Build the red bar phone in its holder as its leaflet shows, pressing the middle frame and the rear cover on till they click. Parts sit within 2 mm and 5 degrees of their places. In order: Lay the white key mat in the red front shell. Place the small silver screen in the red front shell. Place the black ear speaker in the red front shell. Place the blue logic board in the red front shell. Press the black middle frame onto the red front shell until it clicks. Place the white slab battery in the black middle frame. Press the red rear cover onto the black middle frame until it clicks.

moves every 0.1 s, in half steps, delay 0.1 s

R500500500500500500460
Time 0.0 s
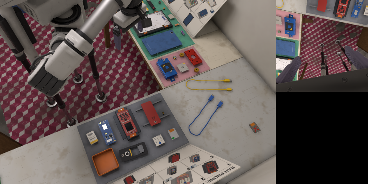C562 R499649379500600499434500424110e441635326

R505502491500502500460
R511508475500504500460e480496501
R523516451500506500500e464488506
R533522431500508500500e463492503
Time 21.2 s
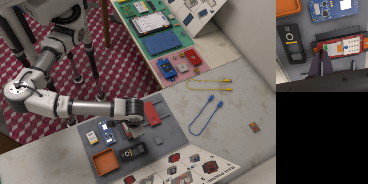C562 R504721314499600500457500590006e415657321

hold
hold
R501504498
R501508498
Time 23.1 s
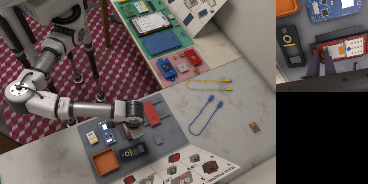C562 R505723313500600500456500590012e415658321

R480472501498458499540
R462478501500434500540
R448488500500418500536
R441496502500412500500
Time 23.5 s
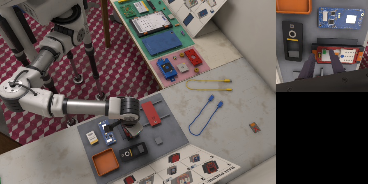C562 R498718314500600500424500565049e408657323

R439500503500410500500
R439502503500410500500
R439502503500410500500
R442502503500414500500
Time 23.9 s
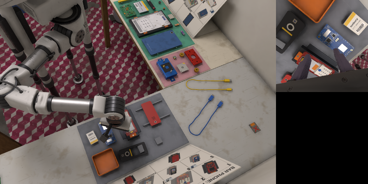C562 R485719314500600500400500507056e396660327

R452508501500424500500
R465516501500438500500
R479520500500456500500
R492518501500474500500
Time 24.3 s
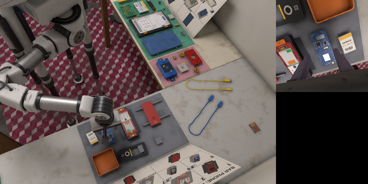C562 R478721314500600500407500463056e389663331

R497510500500488500500
R500504500
hold
hold
R500506500
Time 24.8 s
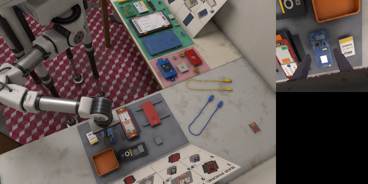C562 R477723314500600500409500458056e388664331

R500514500500498500497
R500520500500498500507
R500522500500500500490
R500520500500500500504
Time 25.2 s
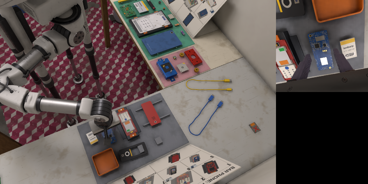C562 R477726314500600500410500457053e388666331

R500514500500500500500
hold
hold
R499500502500500500497
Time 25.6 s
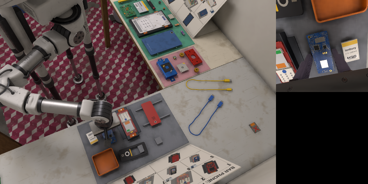C562 R477728314500600500410500457049e388667331

hold
R500500500
R500500500500500500490
R500500500500500500496
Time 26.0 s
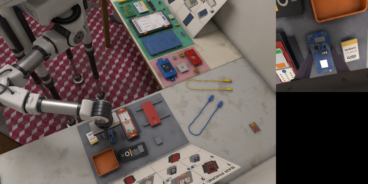C562 R477728314500600500410500457045e388667331

hold
hold
R500500500500500500497
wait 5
R500484500
R506468502
R525454511
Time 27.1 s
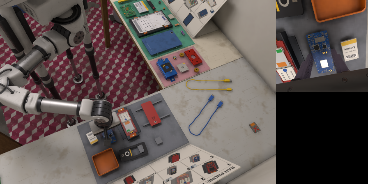C562 R477725314500600500410500457045e389665331

R549454523
R569466533501500498500
R579486540
R575498536
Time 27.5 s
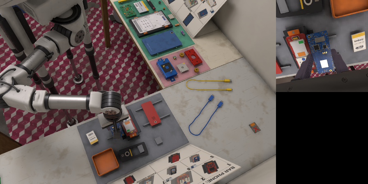C562 R490718321501600500410501457045e399661326

R562504530
R538512520501500498500
R518520510
R506516502
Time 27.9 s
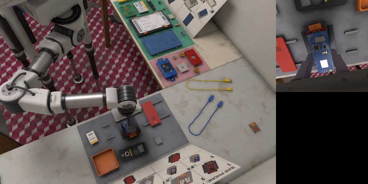C562 R499720325501600501410501457045e408662322

hold
R500500500
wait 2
R498504499
R498506499
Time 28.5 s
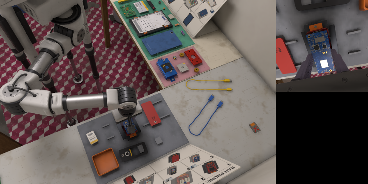C562 R499721325501600501410501457045e408663322

R500510500
R500510500
R500510500
R500508500
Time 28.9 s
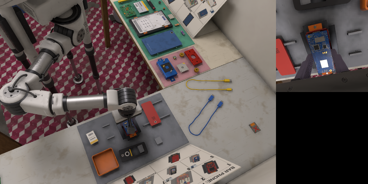C562 R499723325501600501410501457045e408663322

hold
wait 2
R500500500500500500514
R500500500500500500508
hold
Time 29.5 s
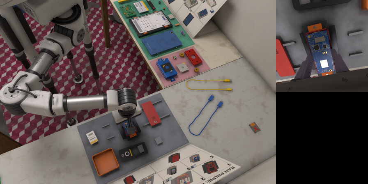C562 R499724325501600500410501457045e408664322

hold
hold
hold
hold
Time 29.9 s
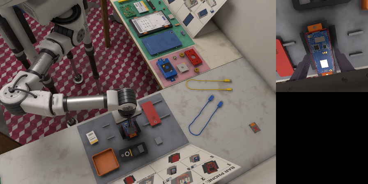C562 R499724325501600501410501457059e408664322

R500500500500500500504
hold
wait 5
R500486500500508500500
R502474494500520500510
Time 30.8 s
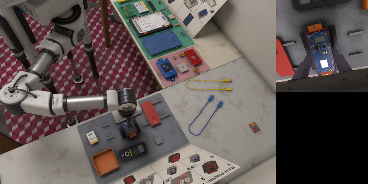C562 R499723325501600501409501459053e408663322

R505472476499546502500
R511480454500570503500e513486498
R514490438502586501500e517492496
R516498432500592500500e521496494
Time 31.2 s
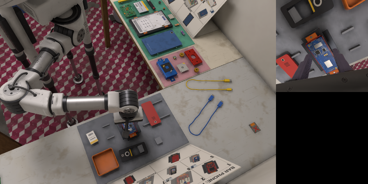C562 R501719317501600500400501501063e410660322

R516500432499594502500
R516500432499594502500
R516500432500594500500
R517502435500590500500
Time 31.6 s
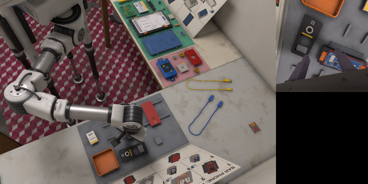C562 R504718303500600500423500563063e416659321

R514508444502580501500
R511514457500566500500
R507518474500546500500
R502520489500528500500
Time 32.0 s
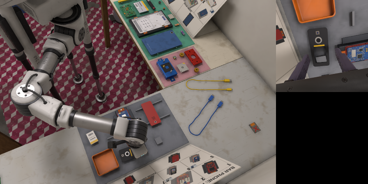C562 R507721294500600500461500592063e420659320

R501514496500514500500
hold
hold
hold
R500506500
